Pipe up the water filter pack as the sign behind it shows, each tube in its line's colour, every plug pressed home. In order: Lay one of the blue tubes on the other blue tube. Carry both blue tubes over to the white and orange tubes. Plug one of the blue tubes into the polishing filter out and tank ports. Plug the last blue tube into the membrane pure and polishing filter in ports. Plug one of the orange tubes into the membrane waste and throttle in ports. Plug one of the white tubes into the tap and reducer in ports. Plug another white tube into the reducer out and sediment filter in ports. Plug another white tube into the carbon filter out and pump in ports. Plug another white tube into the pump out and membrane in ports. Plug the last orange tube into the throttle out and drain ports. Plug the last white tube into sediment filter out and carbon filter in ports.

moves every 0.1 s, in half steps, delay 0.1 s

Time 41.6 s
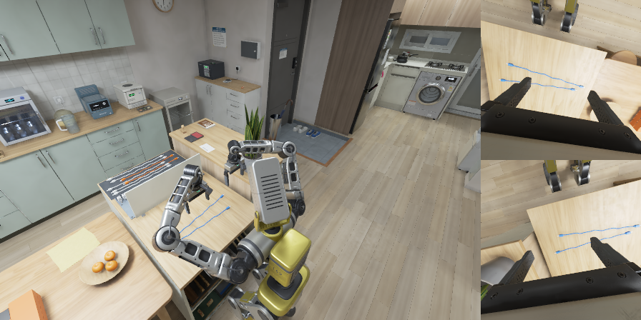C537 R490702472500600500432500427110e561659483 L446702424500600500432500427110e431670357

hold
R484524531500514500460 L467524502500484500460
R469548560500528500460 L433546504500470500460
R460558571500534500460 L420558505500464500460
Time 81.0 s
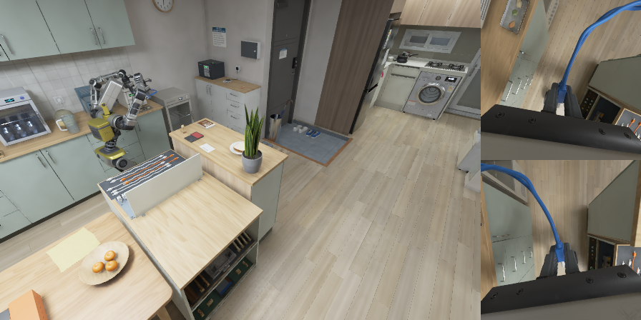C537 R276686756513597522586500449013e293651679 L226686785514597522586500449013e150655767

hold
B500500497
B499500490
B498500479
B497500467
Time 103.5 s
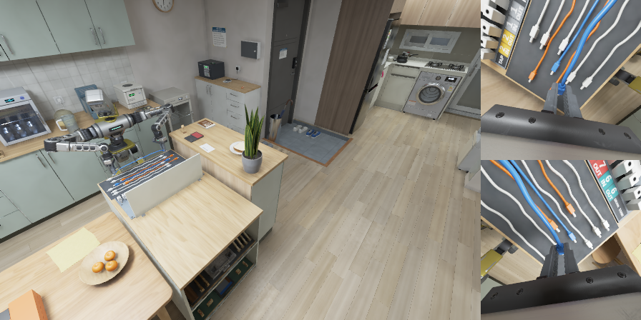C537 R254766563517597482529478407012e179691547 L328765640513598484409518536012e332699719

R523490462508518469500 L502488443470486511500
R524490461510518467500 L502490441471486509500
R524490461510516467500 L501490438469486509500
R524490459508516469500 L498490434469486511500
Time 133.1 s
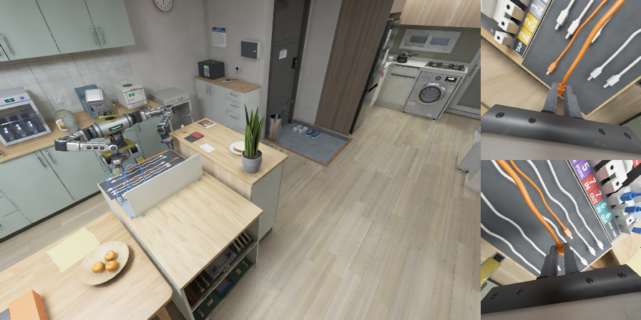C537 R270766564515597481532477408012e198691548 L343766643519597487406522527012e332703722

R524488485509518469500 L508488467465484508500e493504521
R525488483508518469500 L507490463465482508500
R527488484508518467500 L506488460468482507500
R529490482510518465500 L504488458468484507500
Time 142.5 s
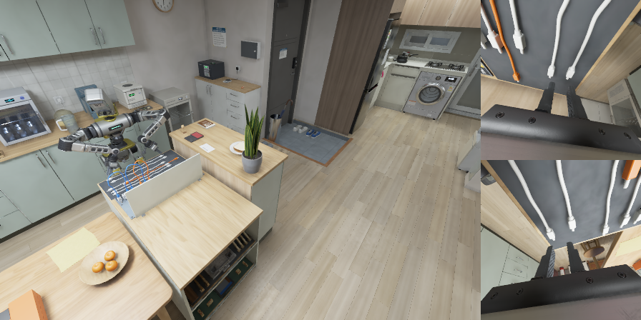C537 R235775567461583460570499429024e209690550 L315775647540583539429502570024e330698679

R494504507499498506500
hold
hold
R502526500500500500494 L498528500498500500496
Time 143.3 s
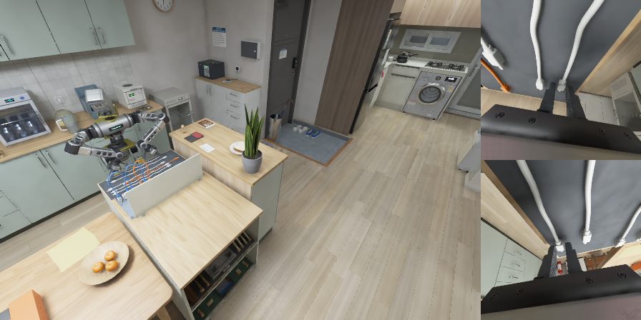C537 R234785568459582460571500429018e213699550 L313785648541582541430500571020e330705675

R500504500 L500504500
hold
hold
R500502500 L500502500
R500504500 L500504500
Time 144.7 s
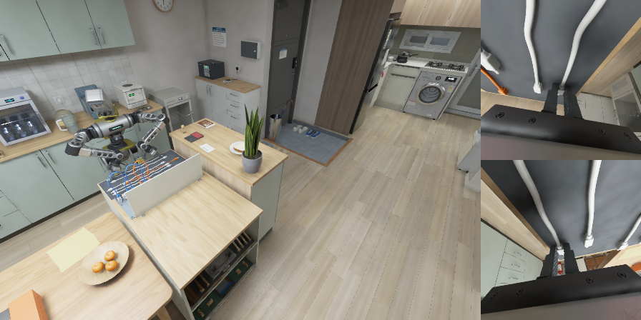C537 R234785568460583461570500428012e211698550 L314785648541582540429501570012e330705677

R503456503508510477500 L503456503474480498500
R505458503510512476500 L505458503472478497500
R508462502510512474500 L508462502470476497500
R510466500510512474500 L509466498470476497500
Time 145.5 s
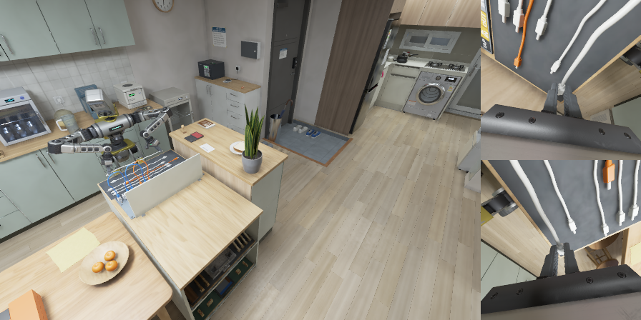C537 R239770568488597477555487417012e185693546 L317770647535592514411528537012e333698700

R530488495510512474500 L523488489470478497500
R532488493510512474500 L526488488472476495500
R537488492509510473500 L528488486472476497500
R541488493509510473500 L530488485470476497500
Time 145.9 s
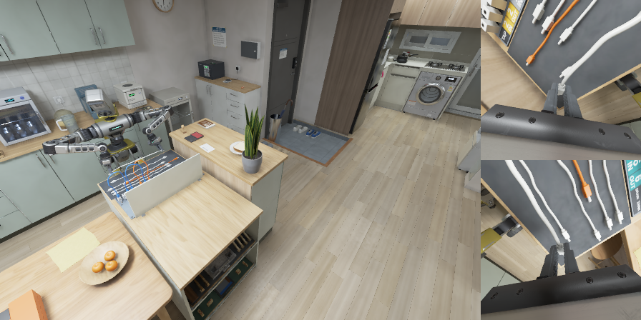C537 R245767567506599484544483412012e178695546 L323767644536593500408536514012e333699709

R543488494510512474500 L530488485470476497500
R545490494510512474500e489504502 L531488483470478497500
R550490496510512474500 L533490483470478495500
R554490497510512474500 L535490484470476495500e496506526
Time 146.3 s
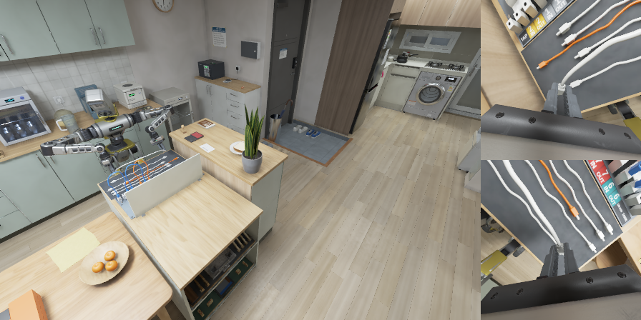C537 R255765566524597490533482407012e176697546 L329765641539591486408538489012e333701716

R556490499509512473500 L535490482470476497500e495508519
R558490500509512473500 L536490480470476497500e497510520
R559492502510510474500 L538492480470478497500e497512520
R561494502510510474500 L538494480470478497500e498512518
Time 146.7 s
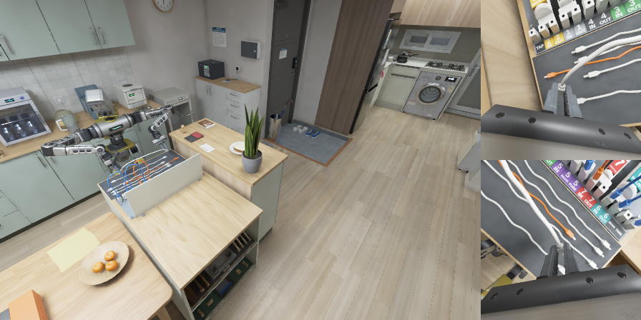C537 R267763565542591494521484404012e178699546 L337763637545585473413535464012e332703720

R565492503509512473500 L537494482470476497500e498512510
R567492506509512473500 L537492482470476497500
R568494510510512474500 L539494483470478495500
R569494511510512474500 L539494483470478495500
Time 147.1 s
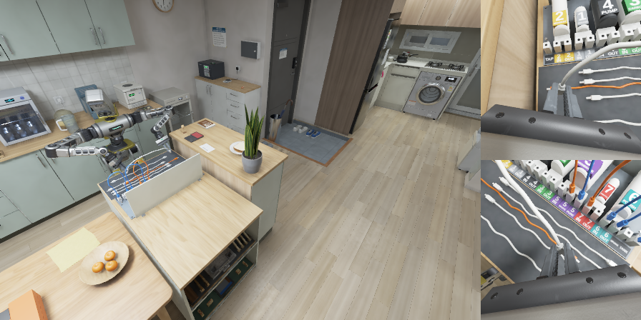C537 R282761566558581495510488401012e184701545 L345761633553577464422526443012e332706722

R572496515510512474500 L537496482470476497500
R575496520509510473500 L537496482470476497500
R576496525509510473500e555530503 L535498484470478497500
R579496529510512474500e560536506 L534498486470478497500
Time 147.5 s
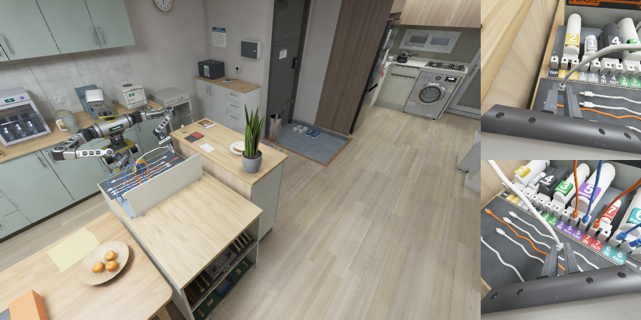C537 R298760570572569495499494400012e195707545 L354760629562566458435513426012e332710722

R586498537510510478500e573540512 L536498488474480496500
R591500542506508483500 L536500488480484497500
R591500551502506490500 L531500489488492499500
R589502559501502496500e597520540 L527502492
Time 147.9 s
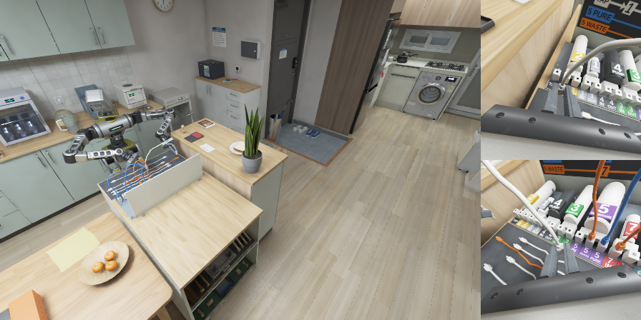C537 R317760578581558494492500400012e212715549 L361760626569558455445500416012e332713720

R588504562e592508545 L524504494
R586504562e588506552 L522506493
R586506562e584506560 L524508494
R586508560e584510570 L524508494
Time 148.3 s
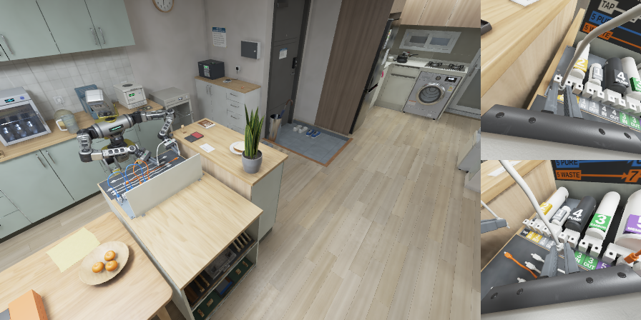C537 R336761591582557494492501400012e232717560 L367761624569557455445500416012e333713719

R587512556e578514577 L527512492
R588514546e571510581 L532514485
R582522512 L544524470
R567528477 L551528459
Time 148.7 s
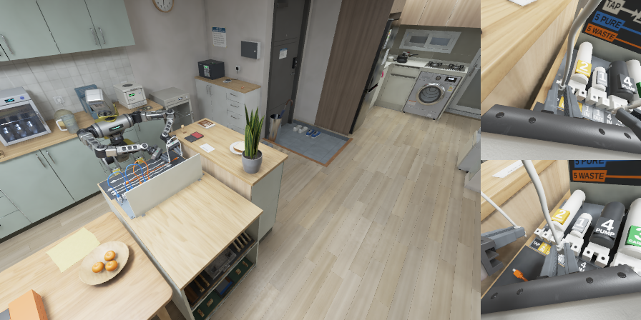C537 R355764602582557494492501400012e247720577 L373764622569557455445500416012e334714714

R538520472 L534518469e506506460
R511506488 Le502498484
R500500498498500500500
hold
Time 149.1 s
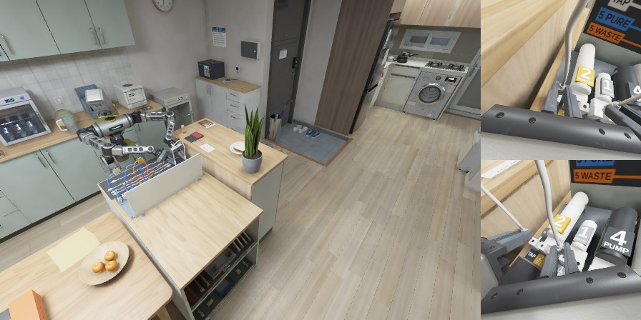C537 R362767598582557494492501400012e250721581 L379767616569557455445500416012e334714710

hold
hold
hold
hold
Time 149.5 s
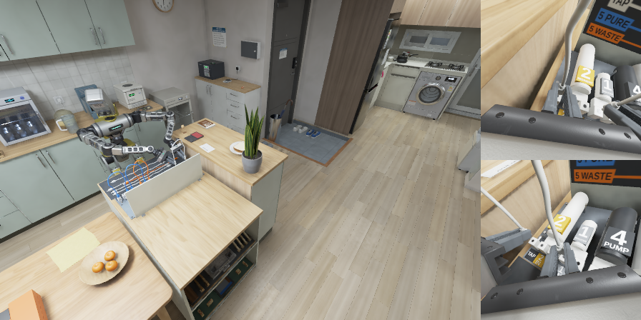C537 R362767598582557493492500400012e250721581 L379767617569557455445500416012e334715710

R498508500 L502508500500498500500
R498516500 L501514502
R500520500 L502518500
R500516500 L502516500
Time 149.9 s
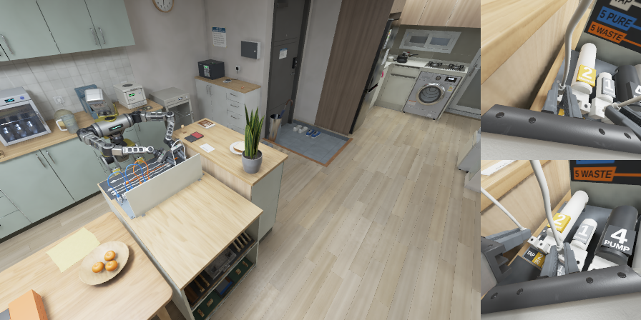C537 R362769598582557493492500400012e250723581 L379769617569557456446500416012e334716709

R500518500 L500516500
R500520500 L498522500502500500500
R500530498501500504500 L500534500503500503500
R500544498502502509500 L500546498505500505500
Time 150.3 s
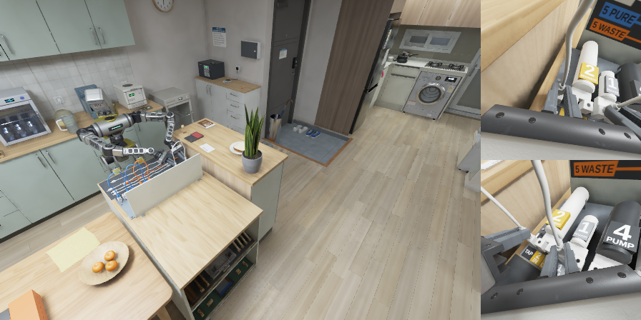C537 R362772598582556494492500400012e250725582 L379771617570556456446500416012e334717709

R502550499502502511500 L502550499506500508500
R500556498503500511500 L502558499508500510500
R500558498503500511500 L502560499
R500558498 L502558499505502512500
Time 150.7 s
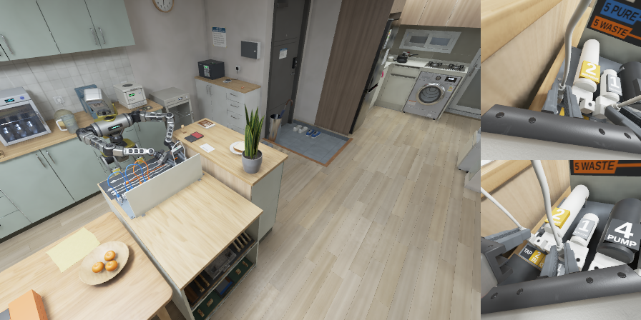C537 R362774598582557494492501400012e250726584 L379774617570557457447501415013e334719707

hold
hold
hold
R502554499501500513500 L502554499
R502556499 L502558499507502512500
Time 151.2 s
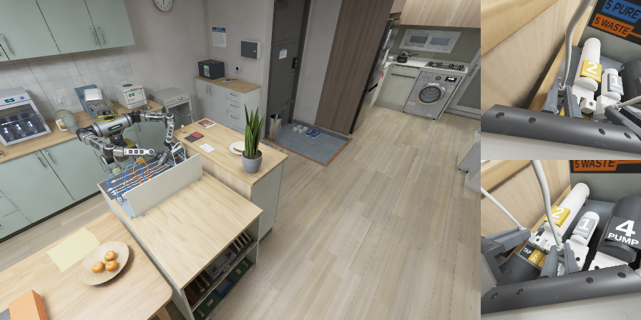C537 R362774598582557494492501400012e250726584 L379774617570557456447501415012e334719708

R502558499
R502554499 L502556499
R500540498502502511500 L500540498506502510500
R500522498501502506500 L500522498503502505500e500496498
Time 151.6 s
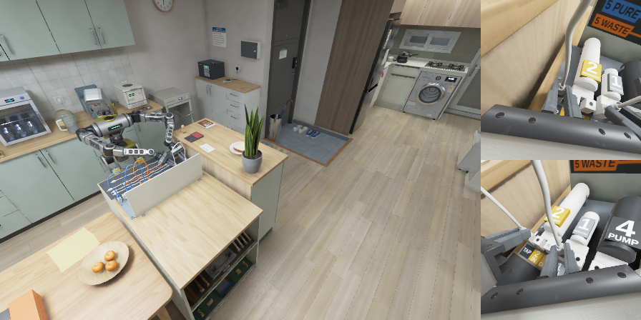C537 R362774598582557494492501400012e250726583 L379774617570557456447501415012e334719708

R500506498499502504500 L500506500501502502500e501486502
R500494498498500501500 L500494500500500502500e501486502
R500490498 L500490498e500496500
L500490498500500500500e500498502
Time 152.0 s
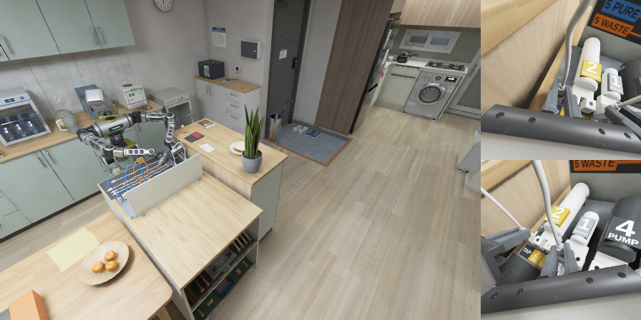C537 R362774598582557494492501400012e250725582 L379774617569558456446501416012e334717708

Le500496500
hold
R500490500499502498510 L500490500499500498510
R500490500499502498508 L500490500499500498508
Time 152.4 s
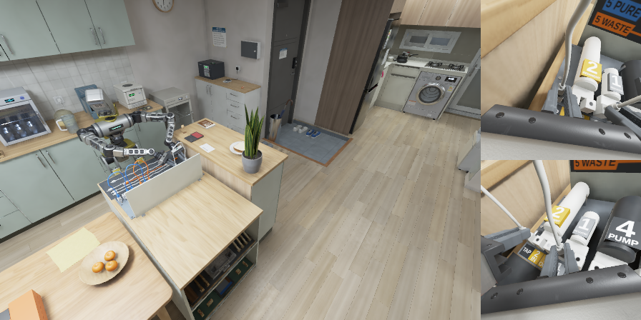C537 R362774598581558494492501400018e250724582 L380773617569558457446501416014e334717708

hold
L500510502
R496502499 L497504503
R481486502499498504500 L481488510502504500500
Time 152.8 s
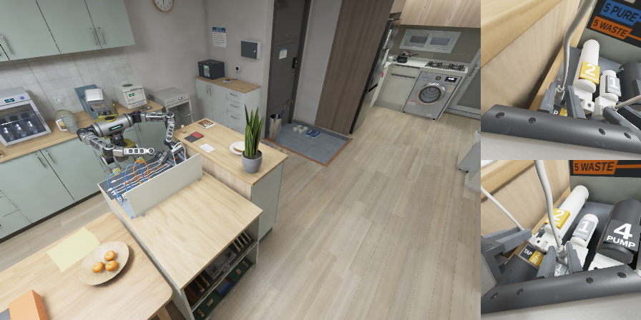C537 R362772598582557493491500400020e250724582 L380772617569557456446501416020e334717709

R466472504496496507500 L467472519508508502500
R460474505494494515500 L464472520518512502500
R459484500492490523500e495452480 L470484515526520502500
R456492494490488526500 L472494514530524503500
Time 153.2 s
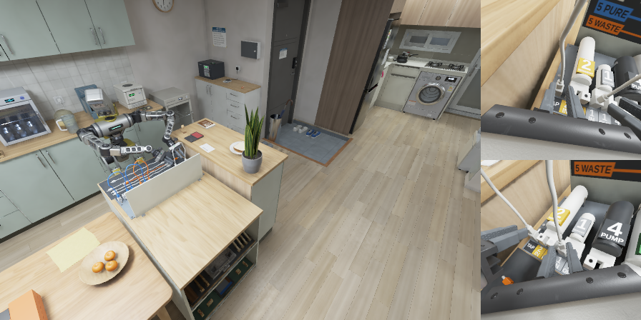C537 R355768599577564494495497400020e247717576 L373767620566562457440508420020e334712713

R448494487490488526504 L468494513530524505500
R438496483491488527500 L467494510530522505500
R431496477491488527500 L469496511532522504500
R425498471490488526500 L467498510532524504500
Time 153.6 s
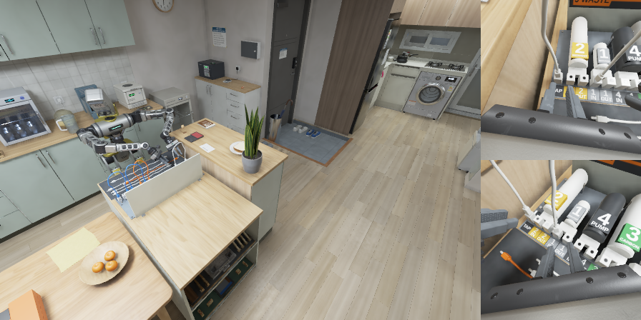C537 R343766596564577495505489401024e242709569 L366766623556573461427522435020e334707714

R420498466490488526500 L465498510530524505504e500476492
R413500460489488528500 L465500510530524505500e499474485
R410500456491488529500 L465498508530522503500
R407500453491488527500 L465500510530522503500
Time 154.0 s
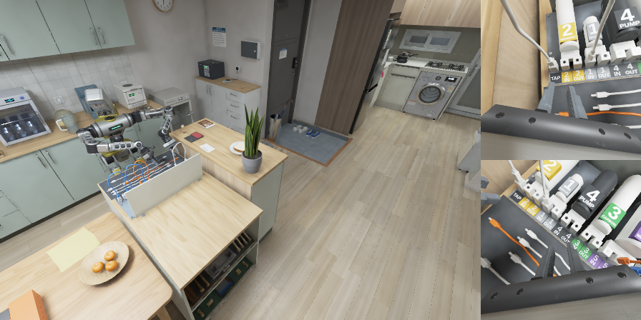C537 R325766589548588494517484403024e233704561 L359765625548582470416533456024e334702711

R403500450490488526500 L465500510530524503500
R402502447489490528500 L465500510530524503500
R402502447489490528500e449476473 L465502508530522505500
R402504447490488526500 L465504508530522505500
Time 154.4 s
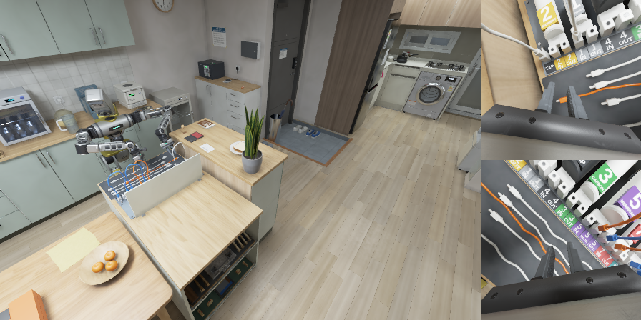C537 R304765578530595491529482406024e221699554 L351765627542589481410538480024e334698707

R404504446491488527500 L465502510530524503500
R406506448491488527500 L467504510532524504500
R409506451490488526500 L467506510532522504500
R412508456489490528500 L467508510530522503500
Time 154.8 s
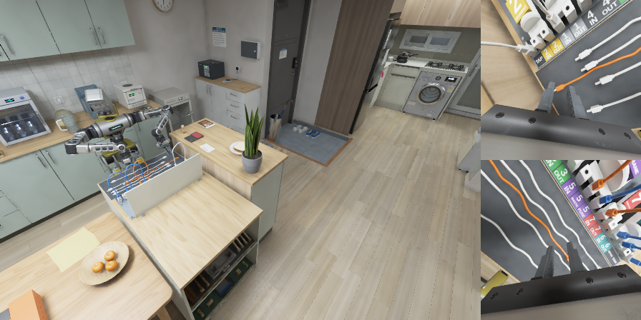C537 R283766567512598486541482411024e209697549 L344766630537593496407537505024e333696700

R417508459489490528500 L466508512530522505500
R422510465490488526500e472488495 L468510513530524505500
R427512470490488526500 L470512513530524503500
R433512478490488526500 L470514515530522503500
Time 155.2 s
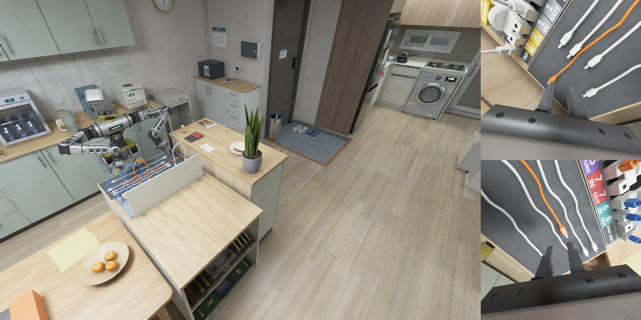C537 R265768559494598479552485416024e202695548 L337768632535593510410531529024e332695693

R440512485490490526500 L469514517530522505500
R448514496490490526500 L473514518530524505500
R456514504489488528500 L473516520530524503500
R464516512491488529500 L474518521530522503500
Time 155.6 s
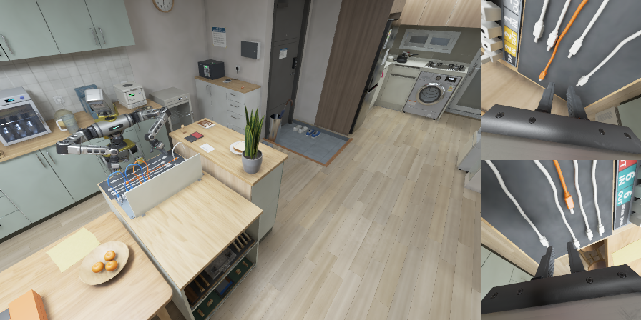C537 R252771557477593470562490422024e203695548 L330771636536590525416520550024e331695685

R471518518491488527500 L474518521530522503500
R474518523490488526500 L476518521530522503500
R476518523490490524500 L476518521528522505500e490506465
R486510515494494515500 L487510513517514504500
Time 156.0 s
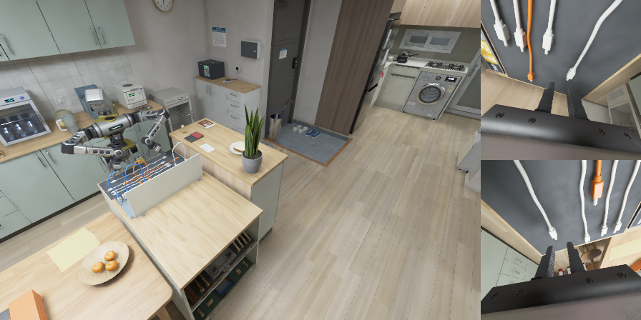C537 R246775561463584461570498428024e212696550 L325775641540583538426504567024e329697678

R495504505
L500500500
hold
R500504498500500500496 L500504500500500500496
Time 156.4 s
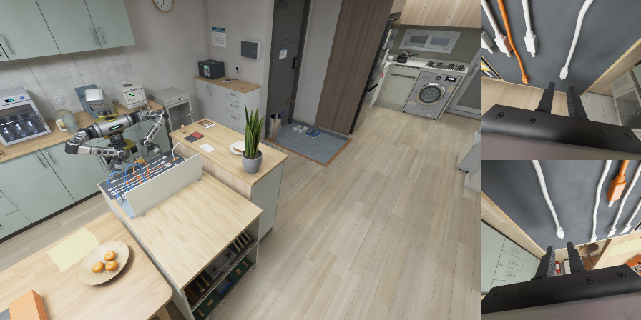C537 R245776562460582459571500430024e213697550 L324776642540582541429500570024e329697677

R503526497 L500526502
R505548497 L498548501
R504548499 L500548502
R502532499 L500532500498500500500
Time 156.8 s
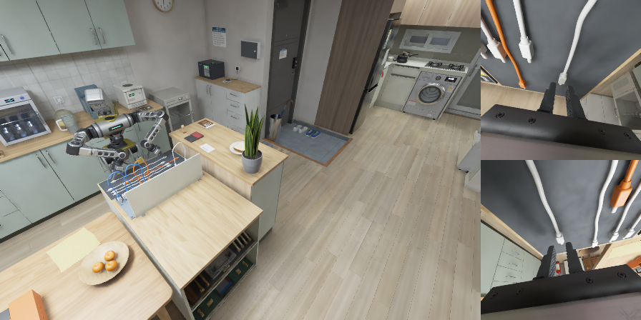C537 R245782562459582459571500430020e215701551 L324782642540582541429500570020e329701675

R500516500 L500516500
hold
hold
hold
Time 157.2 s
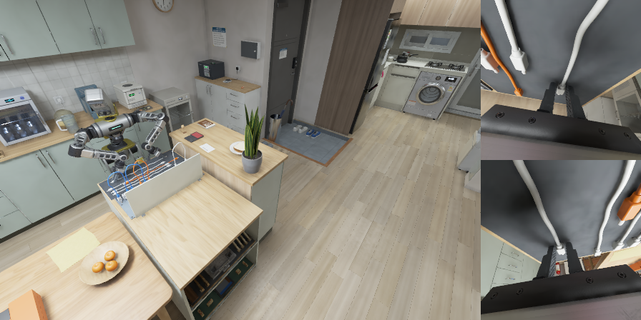C537 R245785562460582459571500430020e216703551 L324785642540582541429500570020e329703675

R500502500 L500502500
R500504500 L500504500
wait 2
R500502500500500500479 L500502500500500500479
hold
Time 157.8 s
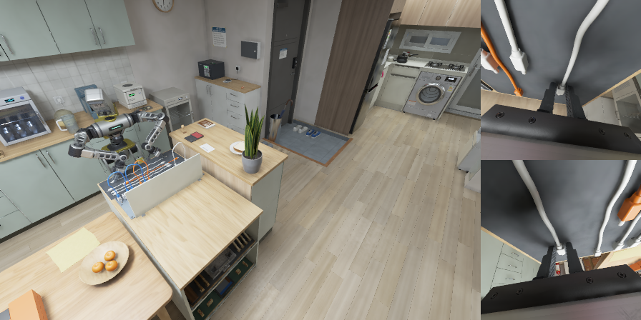C537 R245786562459582459571500430018e216703551 L324786642540582541429500570020e329703675

hold
hold
R500492500503502495500 L502492499494496499500
R502474500505506487500 L502474499486488499500
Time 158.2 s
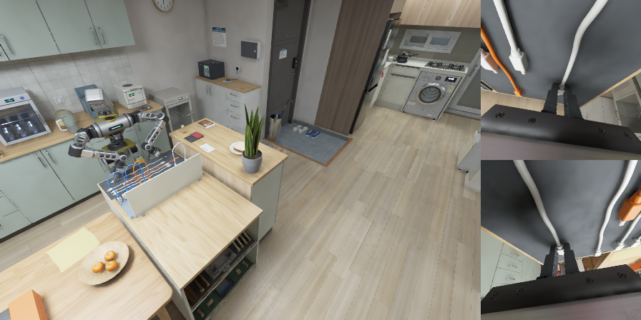C537 R245786562460582459571500430012e215702550 L323785642540582541428501570012e329702675

R502458500507510479500 L502460500478482497500
R504456501508512475500 L502456500474480496500
R504462501508512475500 L504460501472478497500
R506466501508512475500 L506464499470476497500
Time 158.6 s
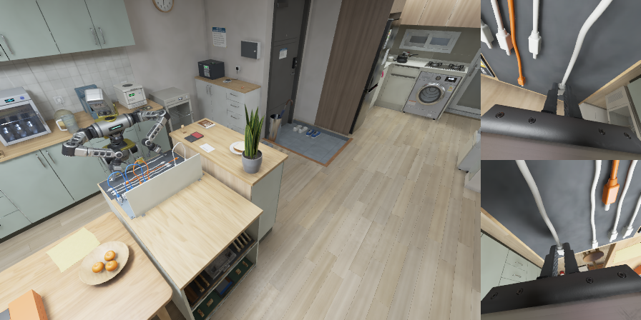C537 R246777562471590467565493424012e204697547 L324777642538587531420513559012e332697685

R508468500510512476500 L509470498470476497500
R509472496510512476500 L510474494470478497500
R514478495509512473500e453492497 L512478493472478495500
R517484496509512473500 L512484493472476495500e501492537
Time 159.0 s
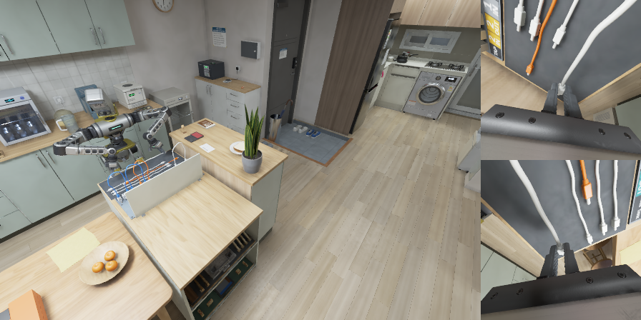C537 R248771562486596475556487418012e192695546 L326771641535592517412527539012e333695695

R519486496510512476500 L516486492470476497500
R522486495510512476500 L516488492470478497500
R526488496509512473500 L519488490472478497500
R530490497509512473500 L519488488472478495500
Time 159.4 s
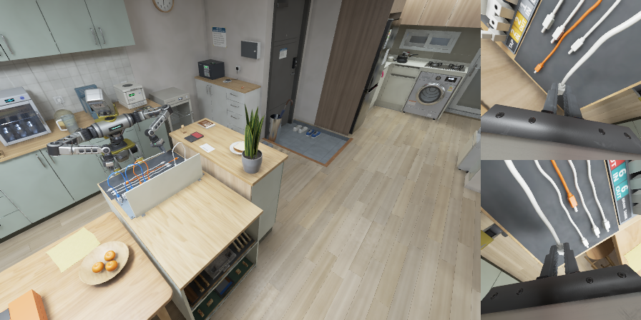C537 R252768561503598482545483412012e184697546 L329768640536593502408535516012e333695704

R532488495509512473500 L522488487470478495500
R534488496509514473500 L524488487470476497500
R537490499508512475500 L524490485470476497500
R539490499510512476500 L524490485470478495500
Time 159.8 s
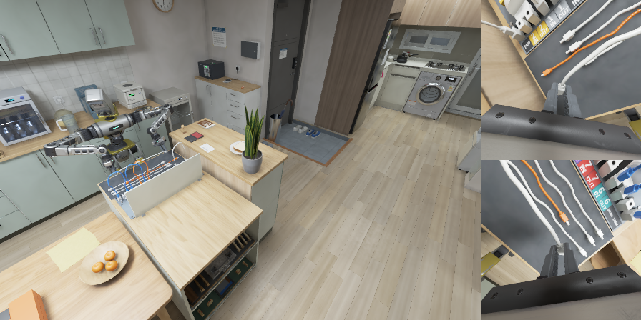C537 R260765560521597487533480408012e180699545 L334765637539591488408538492012e333697710

R543490500510512474500 L524490485470478495500
R545490501509512473500 L527490484470478497500
R547492503509512473500 L527492484470478497500
R549492504509512473500 L529492484472476497500
